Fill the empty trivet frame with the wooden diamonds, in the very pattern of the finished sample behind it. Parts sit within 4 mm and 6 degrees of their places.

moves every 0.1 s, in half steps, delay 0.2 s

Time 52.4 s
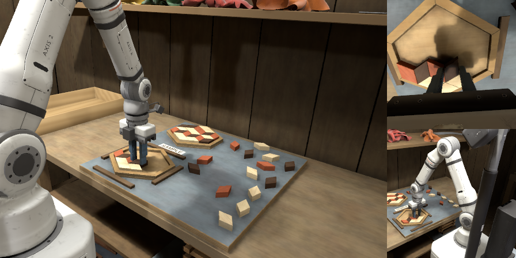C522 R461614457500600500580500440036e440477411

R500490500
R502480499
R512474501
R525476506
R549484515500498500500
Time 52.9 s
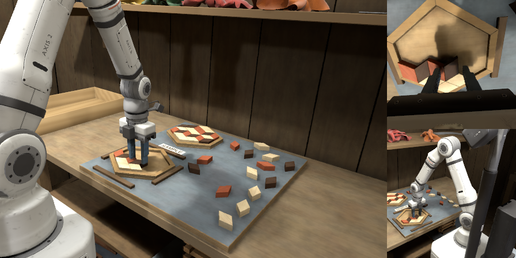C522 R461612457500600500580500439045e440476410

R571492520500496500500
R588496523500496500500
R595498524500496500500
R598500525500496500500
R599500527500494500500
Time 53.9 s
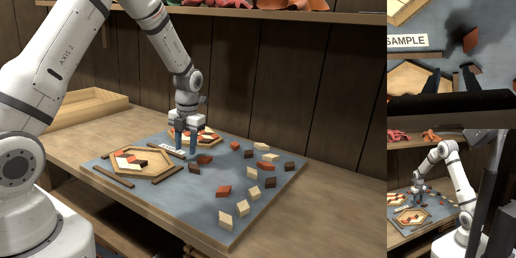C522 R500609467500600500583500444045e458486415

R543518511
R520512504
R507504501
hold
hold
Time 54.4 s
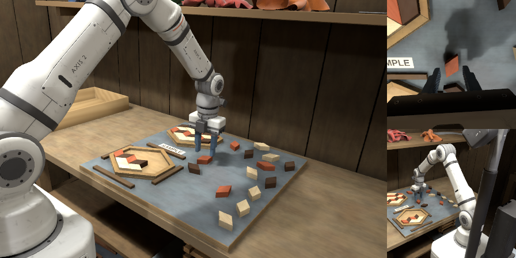C522 R514612471500600500585500447045e467493418

R500514500
R499526498500500500496
R499526498
R500516500
hold
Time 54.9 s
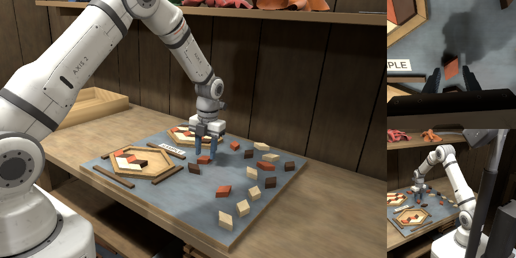C522 R514615471500600500585500447041e467495419

hold
R500500500500500500460
hold
hold
hold
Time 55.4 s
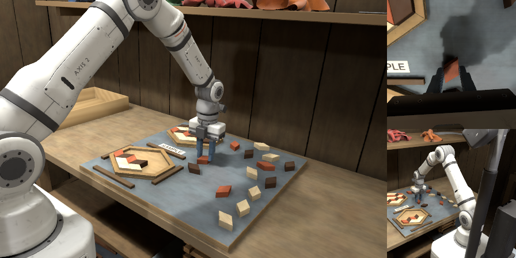C522 R514617471500600500585500447031e468496420

R497496499
R497482499
R497464499500498500500
R492456497500494500500
R481460491500486500500
R465472486500476500500
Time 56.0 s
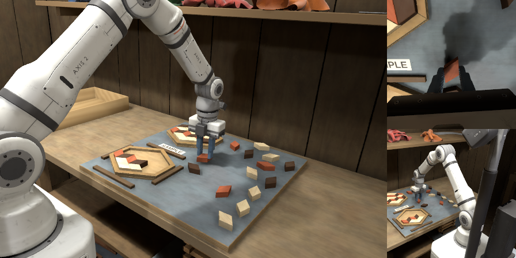C522 R514615471500600500585500447030e467494419

R450482479500468500500
R437492474500464500500
R429498471500462500500
R428500469500460500500
R428500469500458500500
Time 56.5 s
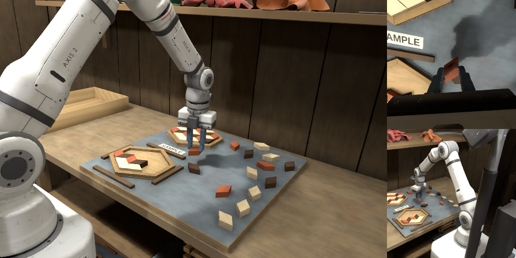C522 R504607467500600500594500467030e460486414

R428500469498458501500
R427500470498460501500
R427500472500460500500
R429500471500460500500
R435502473500462500500
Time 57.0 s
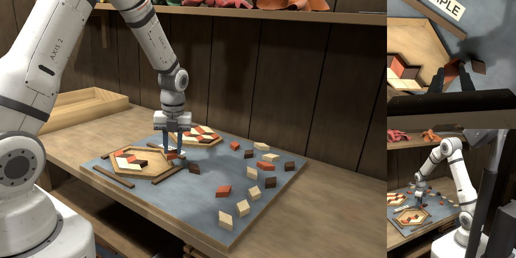C522 R486607459500600500600500502030e450479409

R440504475500464500500
R454508482498472501500
R469510486498480501500
R486508493501488502500
hold
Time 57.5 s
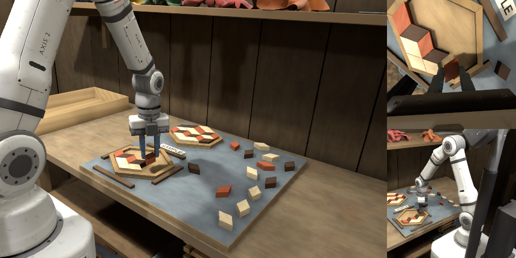C522 R470608453501600500594499534030e442474405

R500500500500500500500
hold
hold
R498504501
R496510502
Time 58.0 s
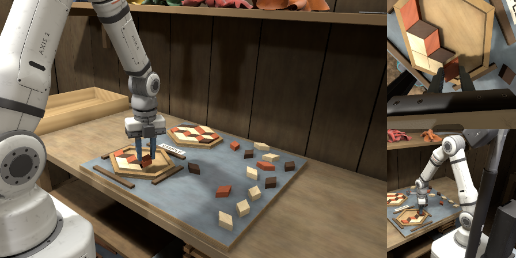C522 R468609452500600500592500538030e442475405

R496516502
R496518502
R498516501
R498512501
R497508499
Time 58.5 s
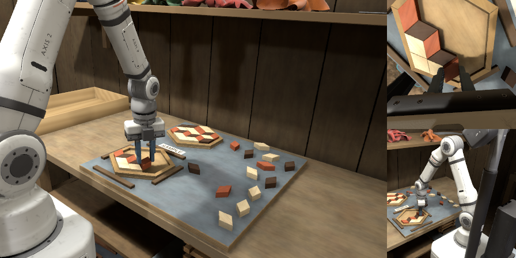C522 R467612452500600500592500538030e442476407

R497506497500500500510
R497504499500500500507
hold
R500500500
R500498500500500500508
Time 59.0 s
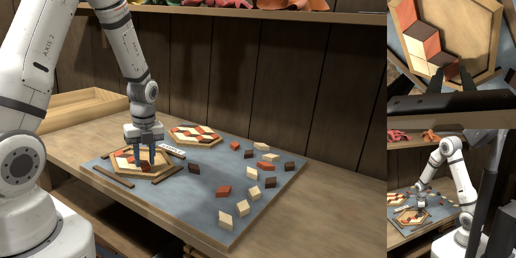C522 R467614452500600500592500538038e443477409

R500490500
R502480499
R513474499500502500500
R530476499500506500500
R557484500500510500500
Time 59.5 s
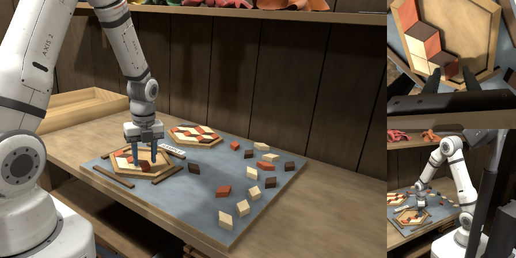C522 R467612452500600500592500538045e442476408

R580492500500514500500
R598496498500518500500
R607498499500520500500
R612500499500522500500
R612500499499522498500
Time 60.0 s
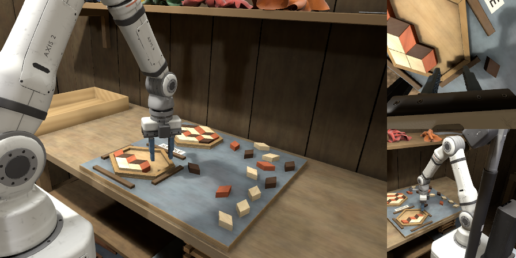C522 R480609452500600500595500531045e449477406

R613500501501522497500
R612500499501520497500
R612500499500520500500
R612498499500520500500
R612498499500522500500
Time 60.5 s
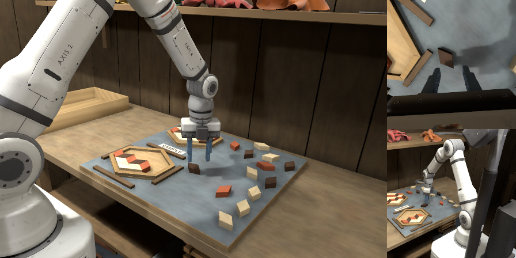C522 R508609452500600500599500512045e463484407

R610500500499522498500
R603504498499520498500
R590508500499516498500
R570514498502512499500
R548518500502510499500
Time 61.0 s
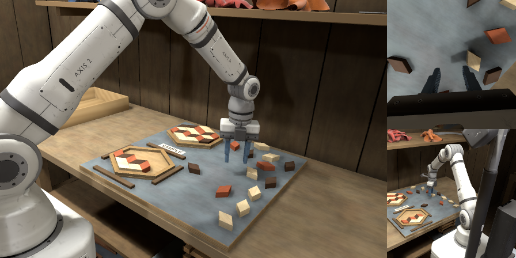C522 R536609452500600500600500494045e478495408

R524512500
hold
R500498500
hold
R500502500
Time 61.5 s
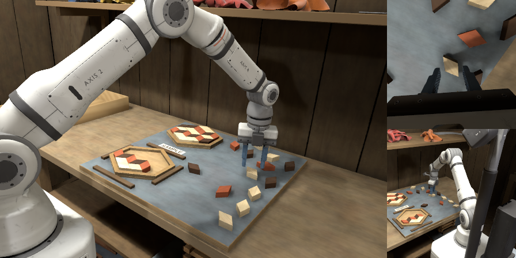C522 R550612452500600500599500485045e485502409

R500514500
R498526501499500498496
R498526501
R501518502
hold
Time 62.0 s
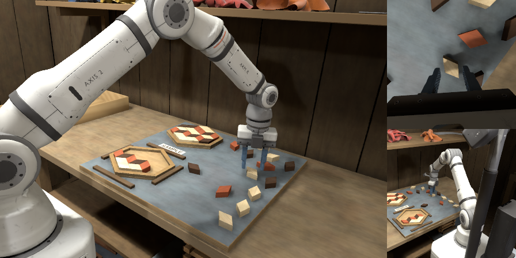C522 R550614452500600500599500485045e486503409

R500502500
hold
R499498498500500500460
hold
R500500500
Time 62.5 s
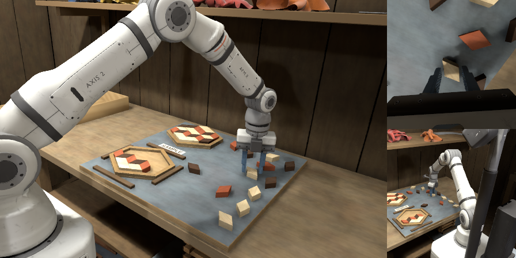C522 R550617452501600500599499485041e486504410

hold
R500490500
R500472500
R494458501
R479456503500498500500
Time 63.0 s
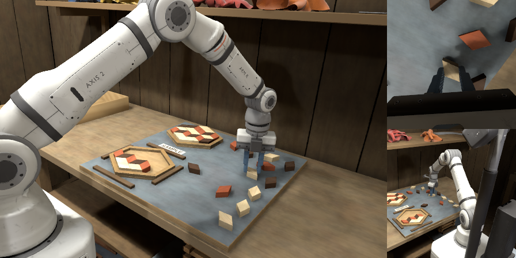C522 R550616452501600500599499485030e486504410

R458466509501494502500
R436478514501490502500
R416490519500486500500
R402496521498484501500
R395500525498484501500
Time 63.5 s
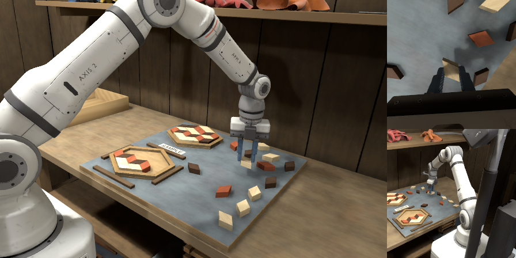C522 R542608454500600501599500489030e480497409

R395500525500484500500
R394500523501484502500
R394498523501482502500
R395500525500482500500
R395500525500484500500
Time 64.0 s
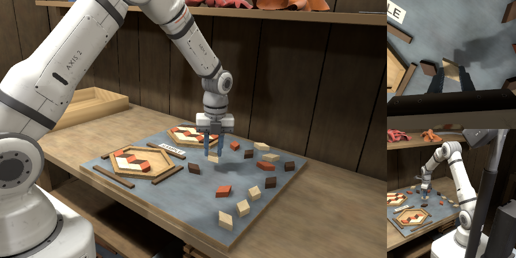C522 R516607460501600500600499503030e466488411

R394500523499484503500
R394498523501484502500
R394500523500484500500
R395500525500484500500
R395500525501482502500
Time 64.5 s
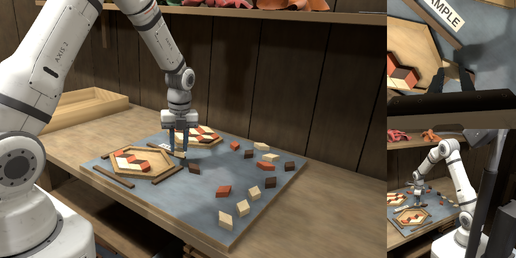C522 R489607466500600500598500518030e452482413

R395500525501482502500
R397500521501484502500
R405504520498486501500
R424506518500488500500
R444510513501492502500
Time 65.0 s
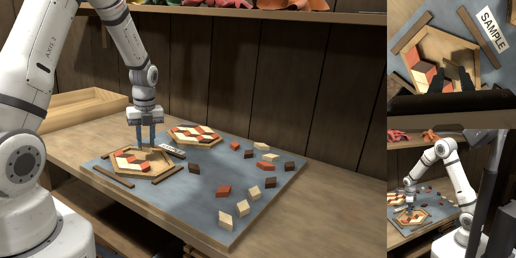C522 R465607471501600500595499531030e439479415

R466510507501496502500
hold
hold
hold
R500502500
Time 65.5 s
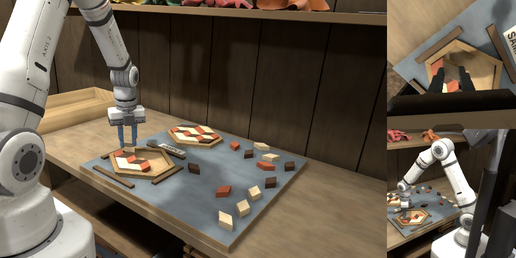C522 R450609475500600500592500538030e434479417

R502508499500498500500
R501514497
R500518496
R501516497
R499512498
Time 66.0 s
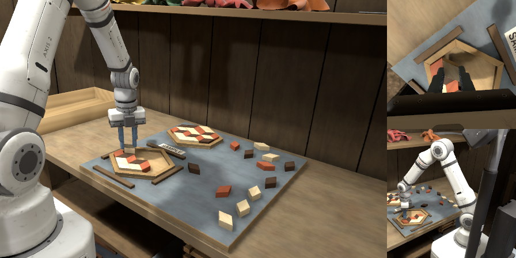C522 R450611474500600500592500539030e434480418

R499508498
R497506499500500500510
R497504499500500500507
hold
hold
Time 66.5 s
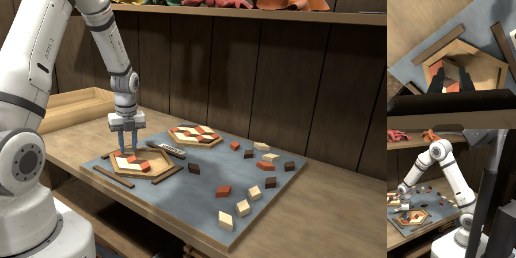C522 R450614474500600500592500539030e434481420

R500498500500500500508
R500490500
R502480499
R512474497500502500500
R527476492500504500500
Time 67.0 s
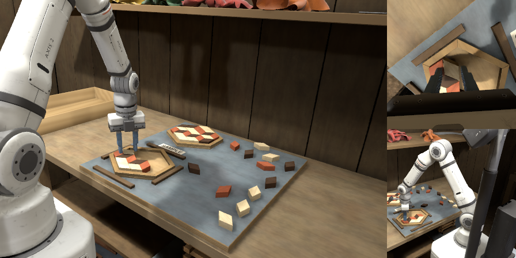C522 R450614474500600500592500539038e434481419

R552484483500508500500
R572490475500510500500
R590496471500512500500
R600498469500512500500
R604500467499512498500
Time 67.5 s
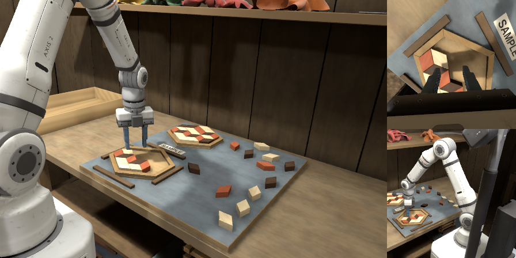C522 R457609471500600500594500535045e438479415

R603500465499514498500
R603500465499514498500
R602500468500514500500
R596502469500512500500
R584508472499510498500
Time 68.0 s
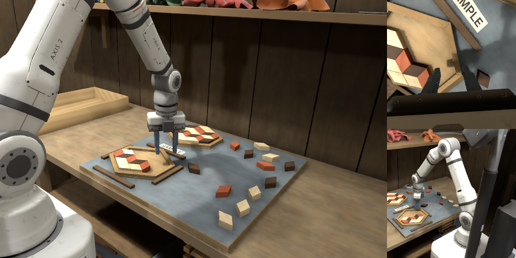C522 R482609463500600500597500524045e450480411

R563514479499508498500
R544518486
R523512492
R507504497
hold
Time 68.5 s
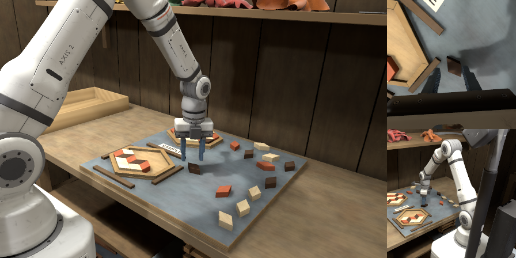C522 R503611457500600500599500516045e461484410

R498500501500502500500
hold
hold
R500514500
R500528500502500499496
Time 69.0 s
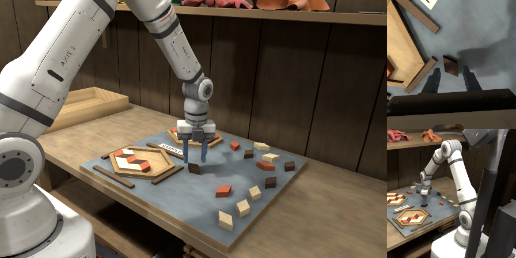C522 R505612456500600500599500515045e462485410

R500528500
R498516501
R497506499
hold
hold
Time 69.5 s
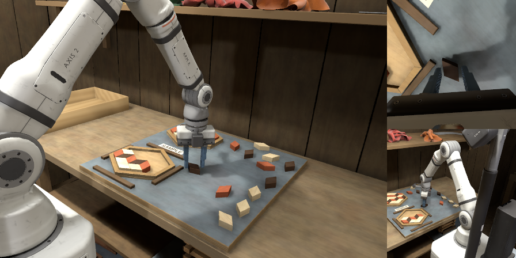C522 R505617456500600501599500515041e463487412

R500500500500500500460
hold
hold
hold
R500496500
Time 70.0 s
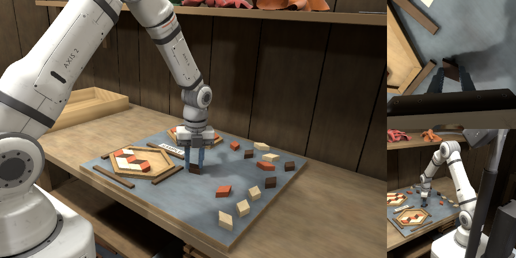C522 R505617456500600501599500515030e463487412

R500482500
R500464500
R495456503500508500500
R489458505500516500500
R478470510498526501500
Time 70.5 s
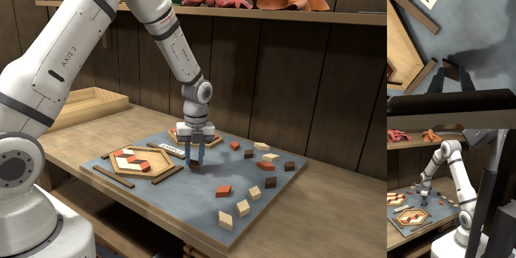C522 R505612456500600501599500514030e462485411

R469482514498532501500
R462494518500538500500
R458498519500540500500
R456500520500540500500
R457500522501540502500
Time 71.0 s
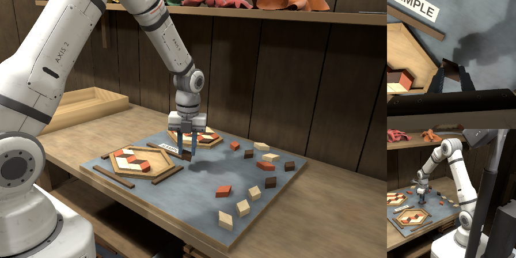C522 R498607459500600500599500488030e456482409

R459500521503540501500
R456500520501540502500
R456500520500540500500
R456498520500540500500
R456498520500540500500
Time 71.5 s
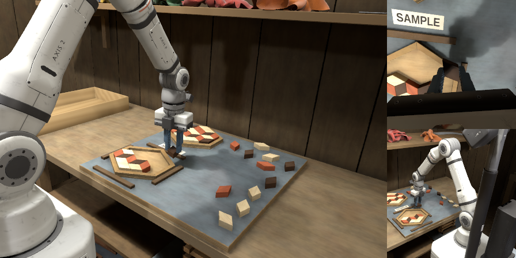C522 R487607465500600500589500454030e451481412

R456498520501540502500
R456500520501540502500
R456500520501542502500
R456500520500542500500
R457500522500540500500
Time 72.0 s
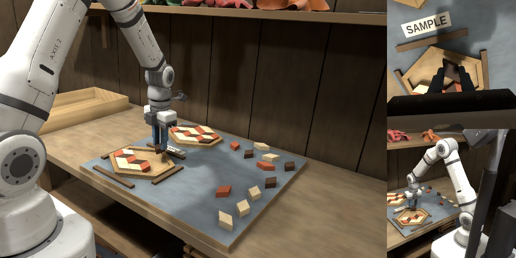C522 R476607470500600500567500426030e446480414

R457500522500540500500
R458500519501540502500
R456500520501540502500
R456500520500540500500
R456500520500540500500
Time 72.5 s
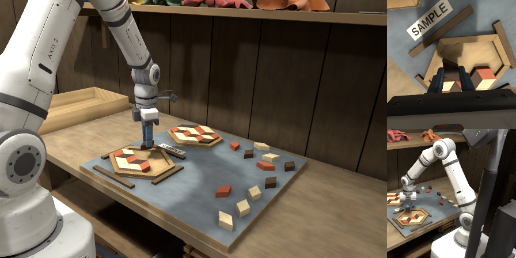C522 R466607475500600500539500408030e441480416

R458500519500540500500
R462502518501540502500
R465504519501536502500
R474508514502530499500
R482510508500524500500
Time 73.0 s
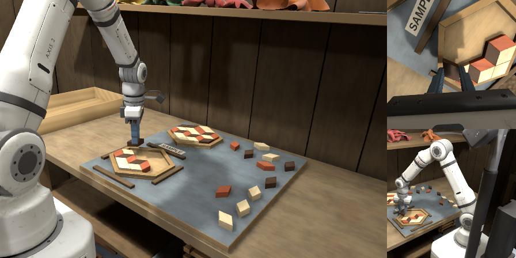C522 R454608480500600500501500400030e436481419

R490508502500514500500
hold
hold
hold
R502504499
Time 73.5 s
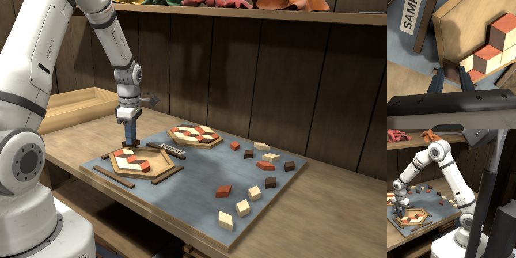C522 R451609482500600500487500401030e434482421

R502510499
R501516497
R500516496
R500514496
R499512498
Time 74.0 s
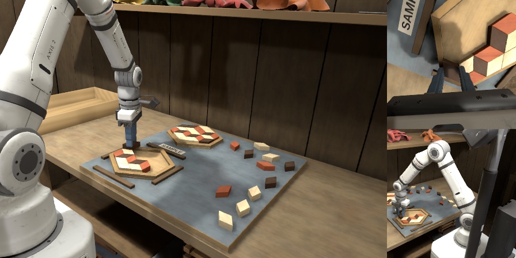C522 R451612482500600500487500401030e435483422

R497510499
R497506499500500500510
R497502499500500500507
hold
R500500500
